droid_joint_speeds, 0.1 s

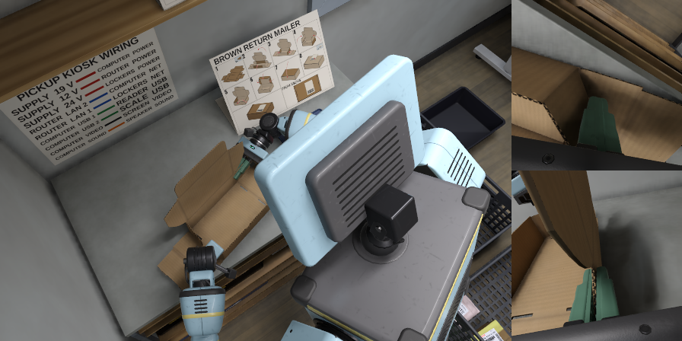R joints 54 29 -43 53 126 -70 79, 550 -164 852, 11 96 -26, 99 -11 1, 3. L joints 52 29 -53 104 43 -86 46, 464 119 835, 21 -20 -96, 15 97 -17, 0. Torso joints 483. Base. Camera 67 326 2134, 30 -37 -88, -84 -53 -6

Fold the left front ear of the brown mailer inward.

[-0.01, 0.01, 0.00, 0.02, 0.00, 0.01, 0.01, 1.00, 0.31, -0.55, -0.04, -0.69, 0.34, -0.42, 0.00, 1.00, 0.000, 0.000, 0.000, 0.00]
